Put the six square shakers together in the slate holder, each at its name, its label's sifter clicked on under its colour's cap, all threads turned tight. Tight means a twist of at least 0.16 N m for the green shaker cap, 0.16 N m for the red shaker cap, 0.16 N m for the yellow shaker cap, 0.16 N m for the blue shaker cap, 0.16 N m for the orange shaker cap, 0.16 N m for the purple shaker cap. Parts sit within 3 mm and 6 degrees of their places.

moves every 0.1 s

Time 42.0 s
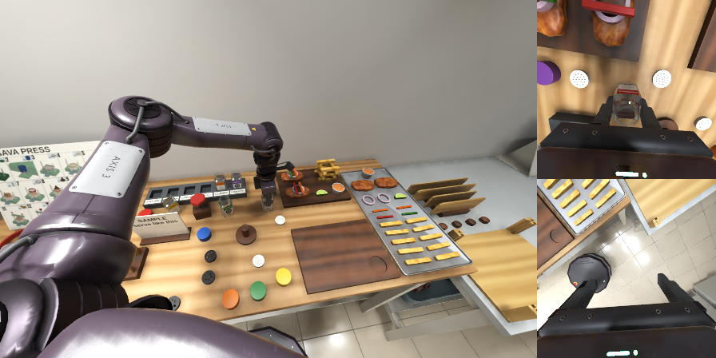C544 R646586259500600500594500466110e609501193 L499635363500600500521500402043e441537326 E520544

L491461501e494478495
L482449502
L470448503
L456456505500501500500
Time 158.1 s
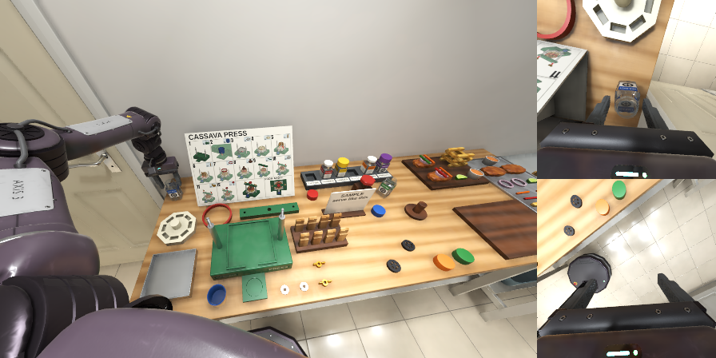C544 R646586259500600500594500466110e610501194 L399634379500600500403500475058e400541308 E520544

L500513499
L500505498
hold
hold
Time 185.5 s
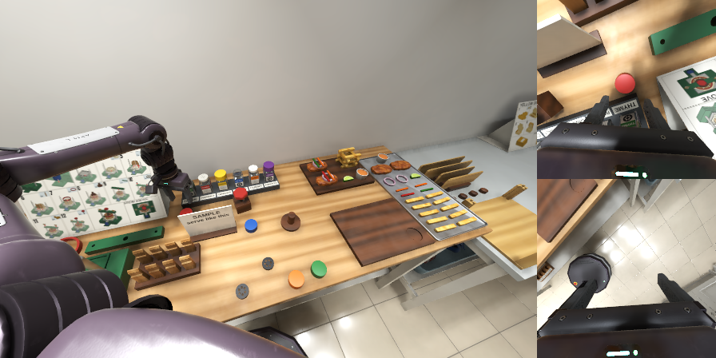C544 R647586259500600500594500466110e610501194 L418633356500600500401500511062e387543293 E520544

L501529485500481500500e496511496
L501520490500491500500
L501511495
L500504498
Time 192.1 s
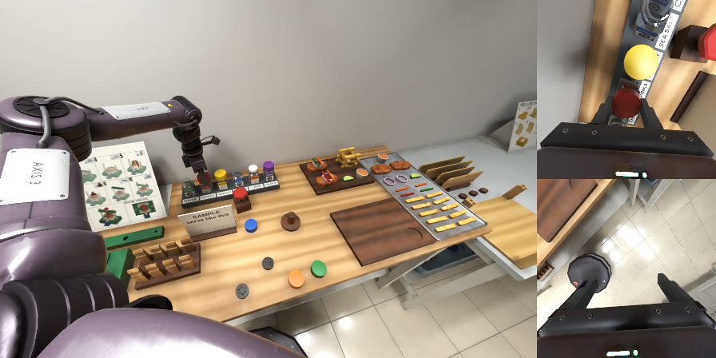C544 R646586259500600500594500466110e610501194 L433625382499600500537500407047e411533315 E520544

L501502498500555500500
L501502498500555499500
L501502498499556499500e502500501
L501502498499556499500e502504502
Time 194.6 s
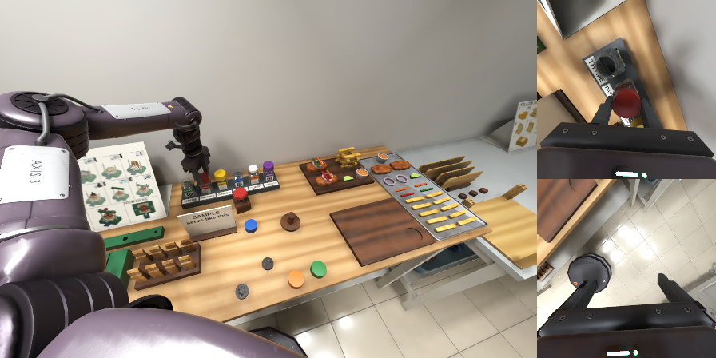C544 R646586259500600500594500466110e610501194 L433626382500600500527500596047e411531314 E520544

hold
hold
hold
hold
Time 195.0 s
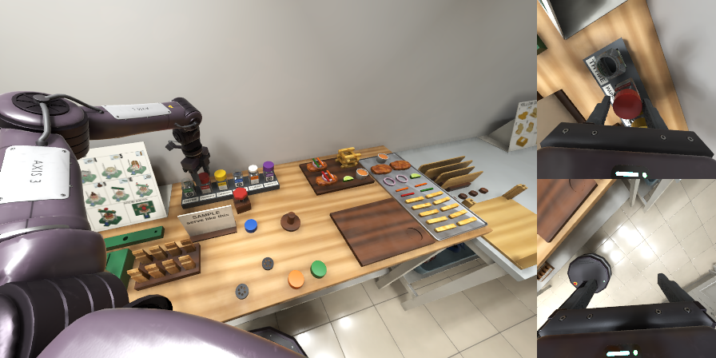C544 R646586259500600500594500466110e610501194 L433626382500600500527500596057e411531314 E520544

L500499499500496500500
L500499499500477500500
L500499499500456500500
L499499499500446500500
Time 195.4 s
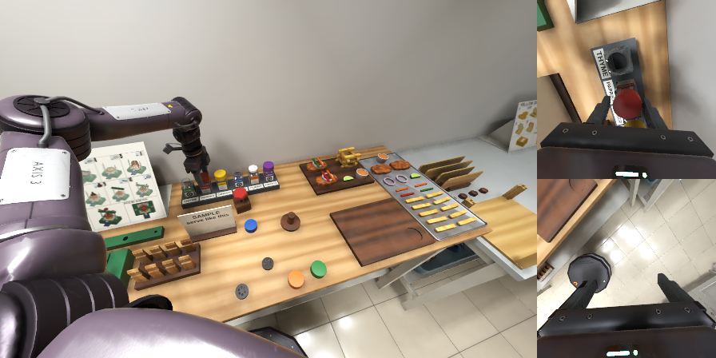C544 R646586259500600500594500466110e610501194 L433626382500600500493500600057e410533314 E520544

L499499499500444500500
L500499499501444500500
L500499499501445500500
L499500498500445500500
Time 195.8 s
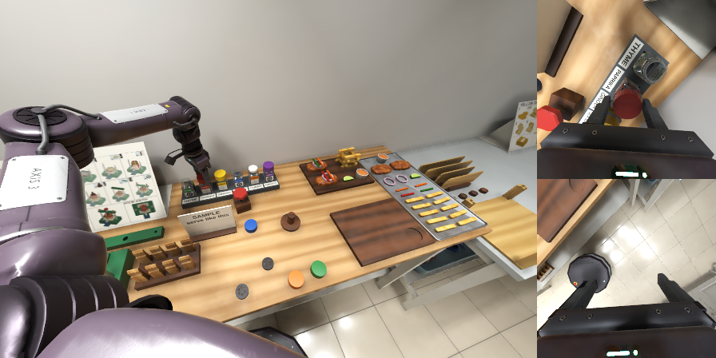C544 R646586259500600500594500466110e610501194 L433626382500600501421500561057e408537314 E520544

L500500499500444500500
L500499499500444500500e503505503
L500499499500444500500
L499499499500444500500e503501502
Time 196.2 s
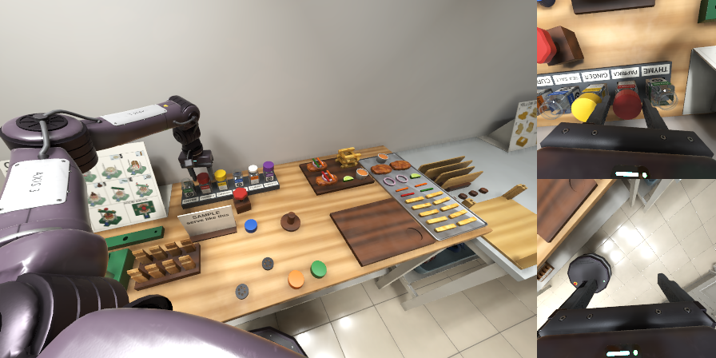C544 R646586259500600500594500466110e610501194 L433626382500600500402500480057e408540314 E520544

L499500498500445500500
L500499499500445500500e503501502
L499500499500444500500e505497503
L500499499500444500500
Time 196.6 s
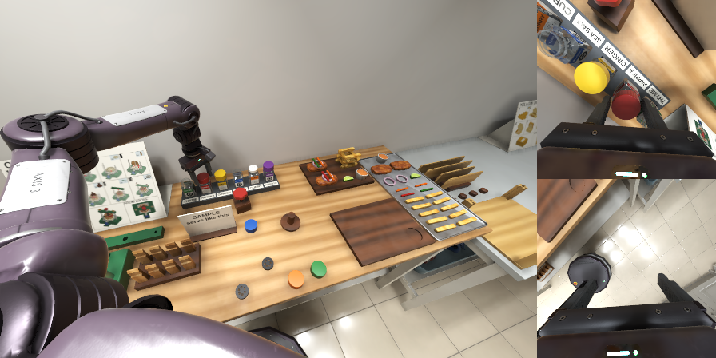C544 R646586259500600500594500466110e610501194 L433626382500600500449500414057e408539314 E520544

L500499498500444500500e503500502
L499500498500444500500
L500499499500444500500e505499503
L499499499500444500500e505498503
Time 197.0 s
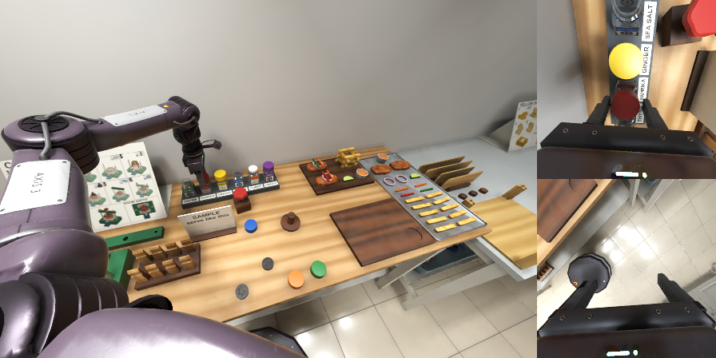C544 R646586259500600500594500466110e610501194 L433626381500600500532500405057e408540314 E520544

L500498500500446500500
L500500498500450500500e503500502
L500500498500458500500
L500498499500476500500
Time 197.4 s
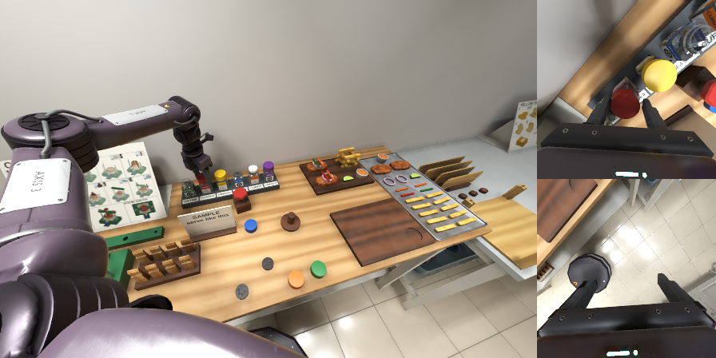C544 R646586259500600500594500466110e610501194 L434626382500600500587500451057e408540314 E520544

L499500499500492500500
hold
hold
L499499498500500500485
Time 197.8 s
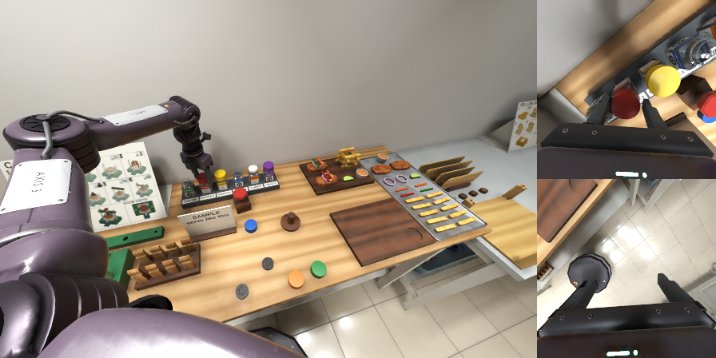C544 R646586259500600500594500466110e610501194 L433626382500600500591500458057e408540314 E520544

hold
hold
L500499499
hold
hold
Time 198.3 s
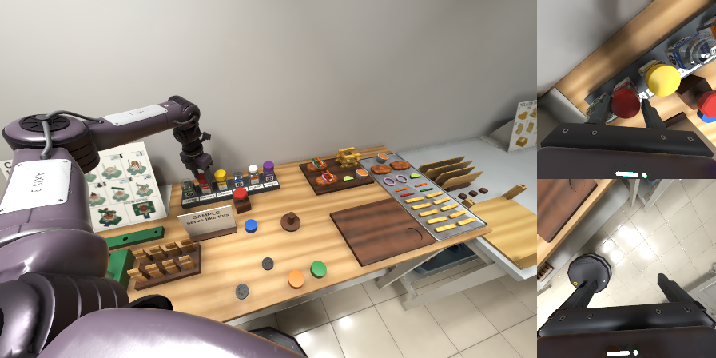C544 R646586259500600500594500466110e610501194 L433626382500600500591500458048e408540314 E520544

hold
hold
L500500499500504500493
L500500499500524500500e505494502
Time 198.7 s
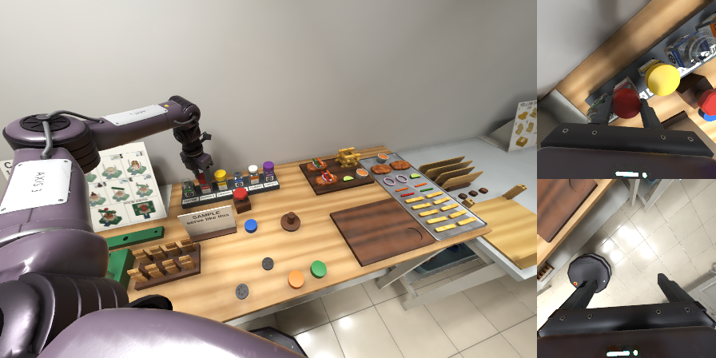C544 R646586259500600500594500466110e610501194 L433626382500600500588500452047e409540315 E520544

L500501499500545500504
L500502499500555500500
L500502499500557500500
L500502499500557499500e504493501
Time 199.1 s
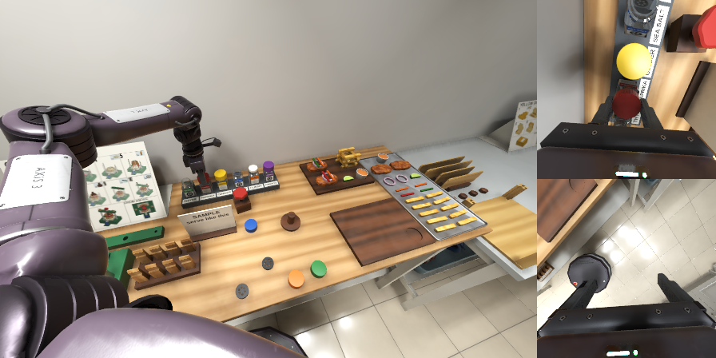C544 R646585259500600500594500466110e610501194 L433626382499600500524500403047e410537315 E520544

L500502499500557499500
L501501498500557499500
L501501498500557500500
L501501498500557500500e502499501
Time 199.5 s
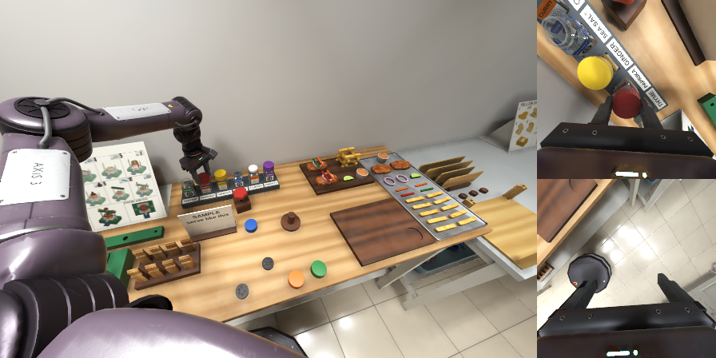C544 R646585259500600500594500466110e610501194 L433626382499600500442500419047e411533315 E520544

L501501498500556499500e500503501
L501501498500556499500
L501501498499557499500e501503501
L501501498499558499500
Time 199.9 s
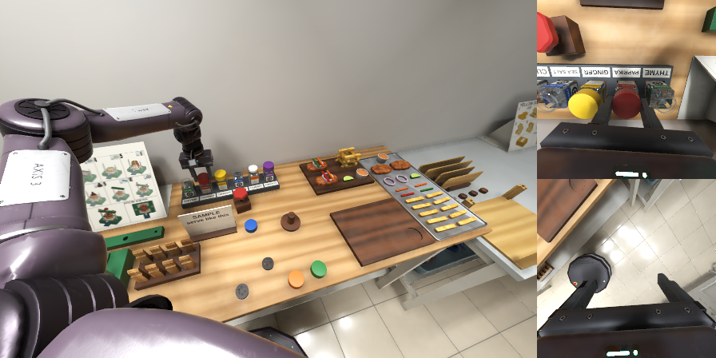C544 R646586259500600500594500466110e610501194 L433626382499600500400499491047e410534315 E520544

L500501498499557499500e501503501
L501501498500557499500
L500501497499557499500e501502501
L501501497499557499500
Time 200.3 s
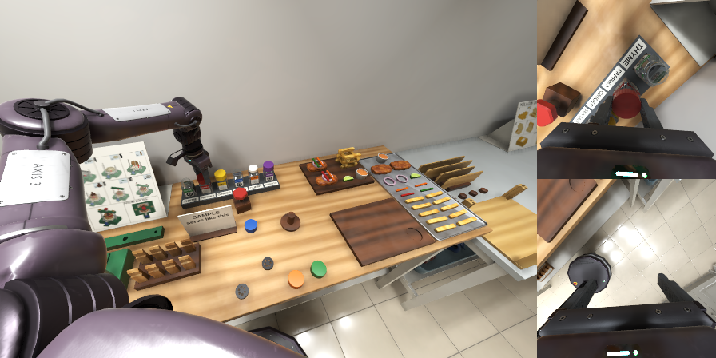C544 R646586259500600500594500466110e610501194 L433626382499600501428499570047e410534314 E520544

L500501497499555499500e502502502
L500501497499547499500
L500501497499537499500
L501501498499526500500e504503503
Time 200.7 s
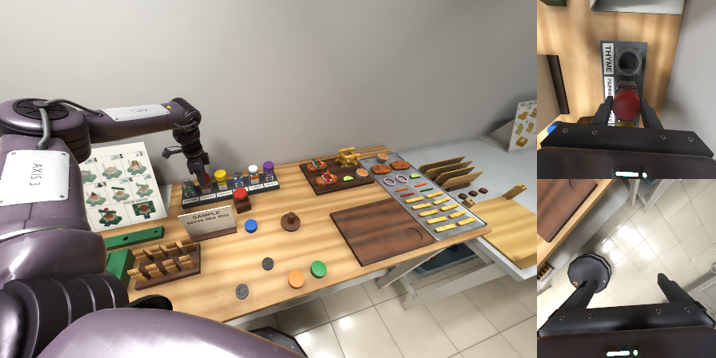C544 R646586259500600500594500466110e610501194 L433627382500600500482500598047e410534314 E520544

L501501498499516500500
L501501498500508500500
hold
hold
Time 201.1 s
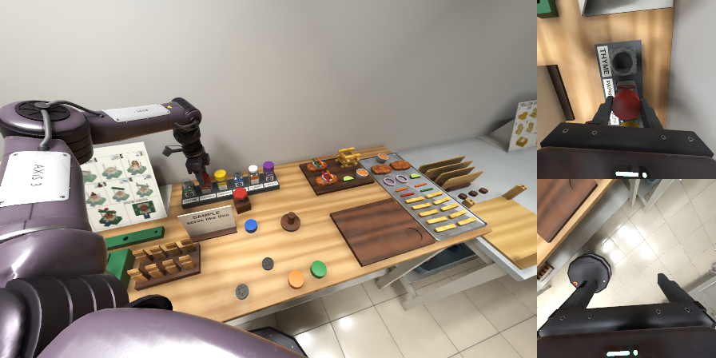C544 R646586259500600500594500466110e610501194 L433627382500600500490500600047e410535314 E520544

L501501498500503499510
L501501498500502499508
hold
hold
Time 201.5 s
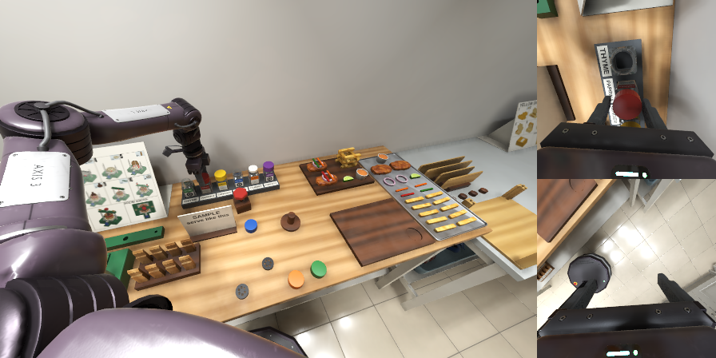C544 R646586259500600500594500466110e610501194 L433627382500600500491500600057e410535314 E520544

hold
L500499499500501500500
L499496498500500500500
L500484498500497500500
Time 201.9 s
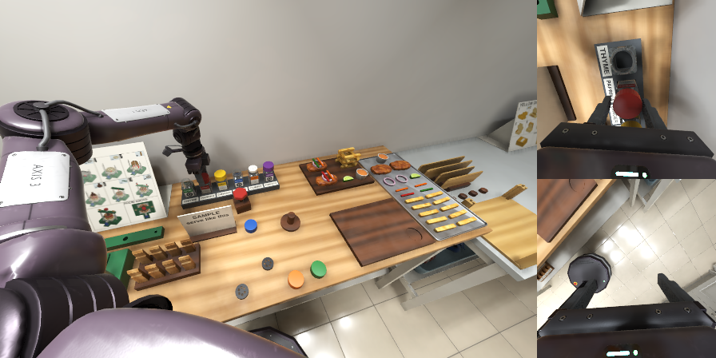C544 R646586259500600500594500466110e610501193 L433626381500600500492500600055e410534314 E520544

L502470496500494500500
L508456490500488500500
L514449482500482500500
L524454471500477500500e494480488
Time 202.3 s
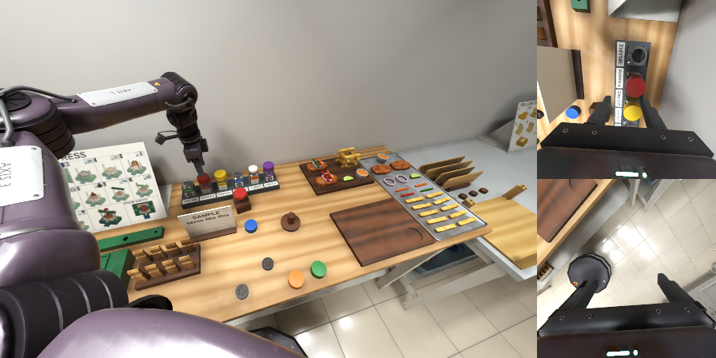C544 R646586258500600500594500466110e610501193 L438607376501600501470500596055e407529310 E520544

L532466462499475500500e496477487
L537482455499474500500e496484490
L540494452499473500500e496491493
L541502452500472500500e501491496
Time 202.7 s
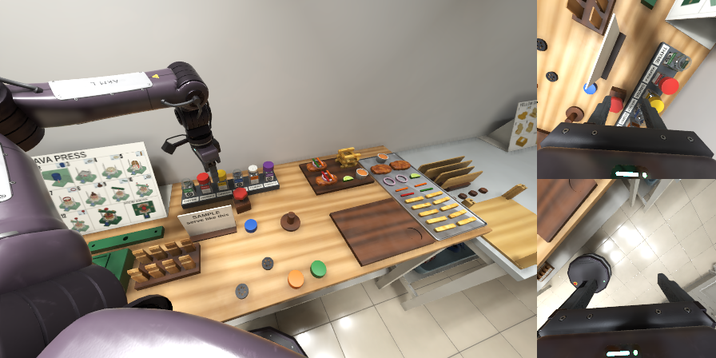C544 R646586259500600500594500466110e610501194 L455600357500600501435500576055e403522305 E520544

L541505452500471500500e506493501
L542507451499471500500e507497505
L542507451499470499500e513497509
L543507451500470499500e520489509
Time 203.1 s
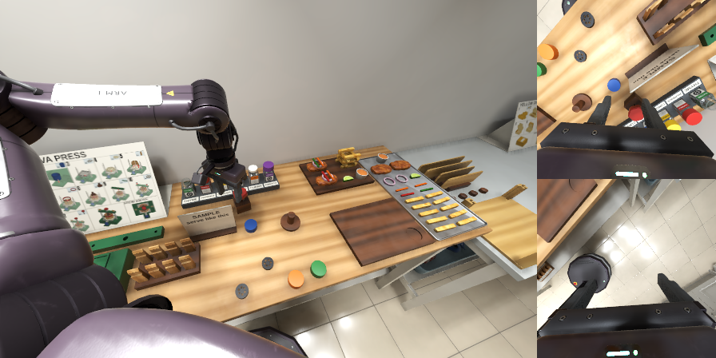C544 R646586259500600500594500466110e610501194 L473603337500600501409499541055e406520306 E520544

L542508451500471499500e527487511
L541513452499472499500e531491515
L540519454499472499500
L536530459499474499500
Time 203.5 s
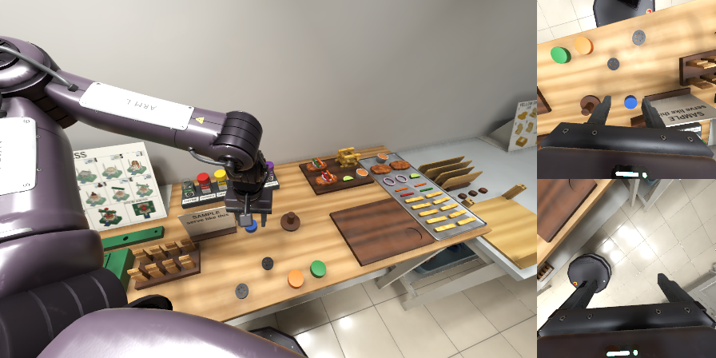C544 R646586259500600500594500466110e610501194 L491610317499600501400499499055e419515313 E520544

L530541465499475499500
L522549474499478499500
L514553482500481499500
L506549490500487499500
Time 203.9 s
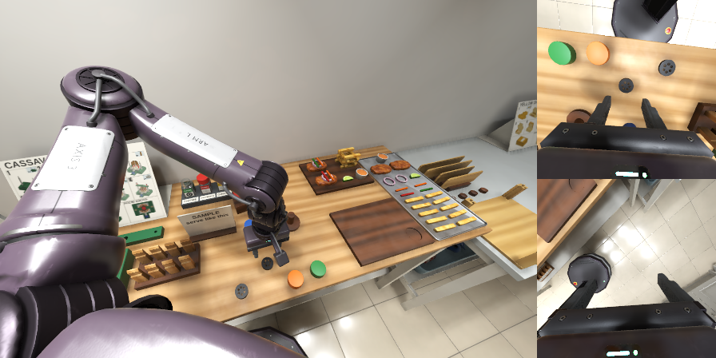C544 R646586259500600500594500466110e609501194 L499631307499600500405499469055e436525322 E520544

L501540496500493499500
L499528498500497499500
L499518499
L499509499
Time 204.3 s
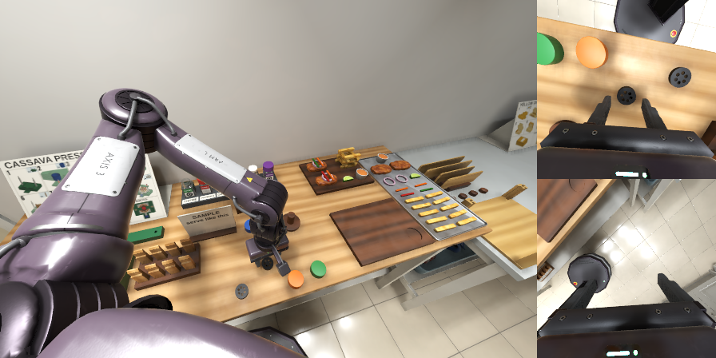C544 R646586259500600500594500466110e609501194 L500643306500600500406500465055e440534325 E520544

hold
hold
L499499500
L499499500
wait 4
L498500500
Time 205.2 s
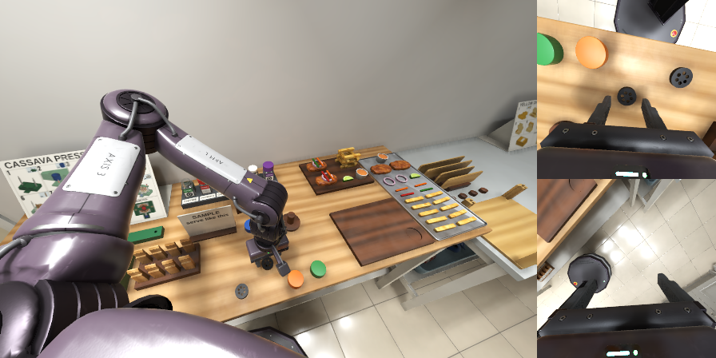C544 R646586259500600500594500466110e609501194 L500643307500600500406500465055e440534326 E520544

hold
hold
hold
L498508499
L498516499
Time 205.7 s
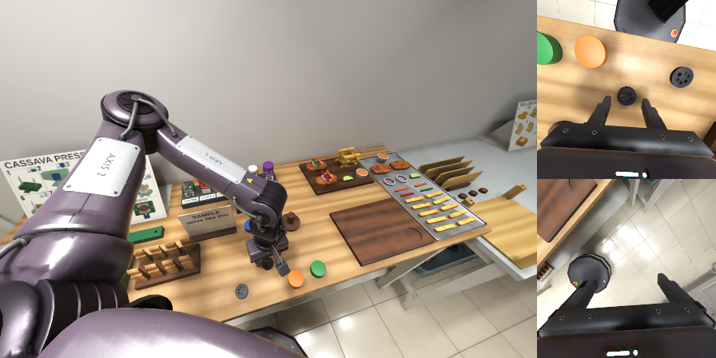C544 R646586259500600500594500466110e609501194 L500644307500600500406500465055e440535326 E520544

L498517500
L498512500
L499506500
hold
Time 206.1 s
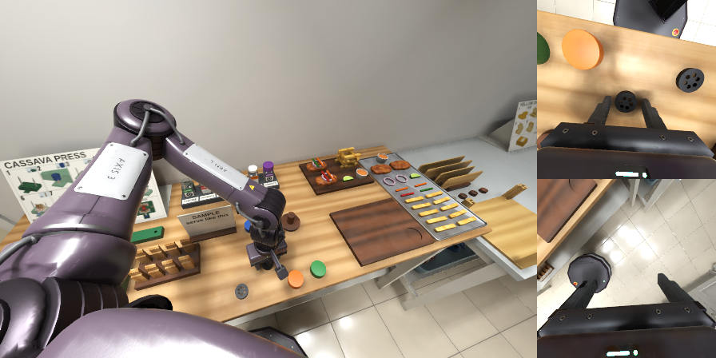C544 R646586259500600500594500466110e609501194 L499650307500600500406500465055e441539326 E520544

hold
hold
L499499499500499500466
hold
L499500499500500500500
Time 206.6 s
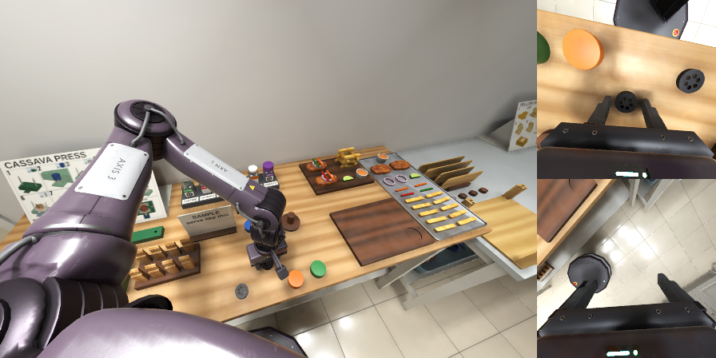C544 R646586259500600500594500466110e609501194 L499650307500600500407500464055e441539327 E520544

hold
hold
L499499500
L499492501500499500500
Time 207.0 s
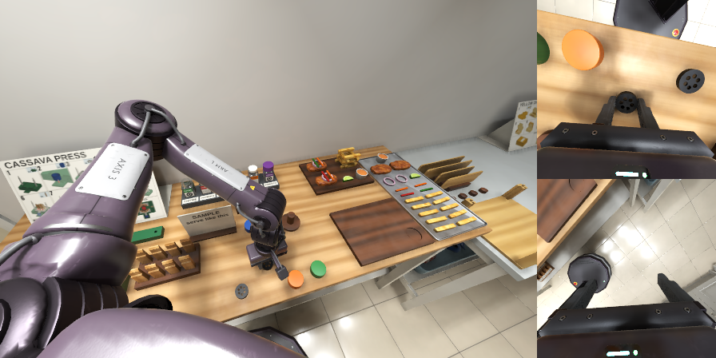C544 R646586259500600500594500466110e609501194 L499650307500600500407500464038e441539327 E520544

L498479503500496500500
L494467511500491500500e484479494
L489459522500485500500e476474490
L485459534500480500500e470479488
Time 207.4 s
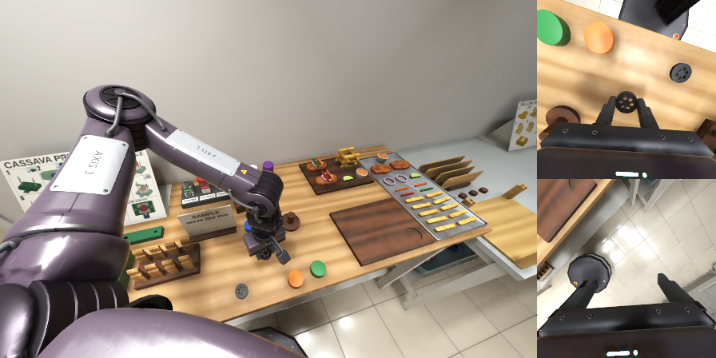C544 R646586259500600500594500466110e609501194 L497637312500600500412500452038e434531324 E520544

L482465543500476500500
L480473549500474500500
L479479553500473500500
L478484554500473500500
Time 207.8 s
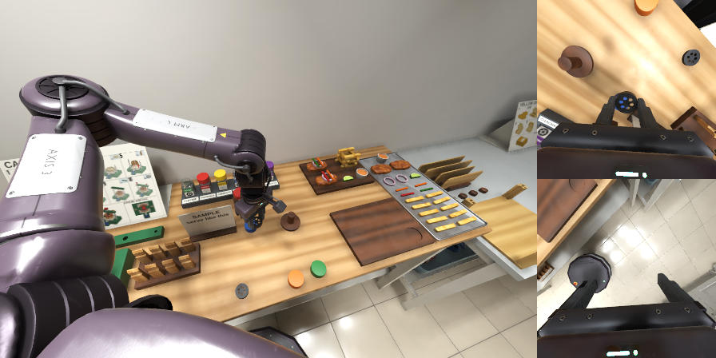C544 R646585259500600500594500466110e610501194 L490624333500600500437500422038e422527319 E520544

L478485554501472501500
L478485554501472501500e501497500
L478485554500472500500e507496502
L478486554500473500500
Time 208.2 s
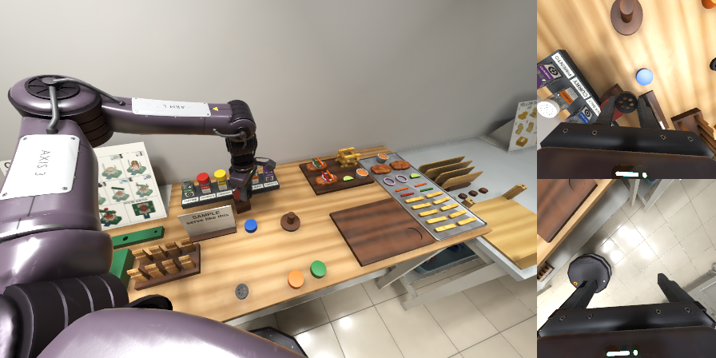C544 R646586259500600500594500466110e610501194 L480618357500600499475499403038e421527318 E520544

L477487554501474500500
L478491553501475500500
L479496552501477500500
L482503544501482501500
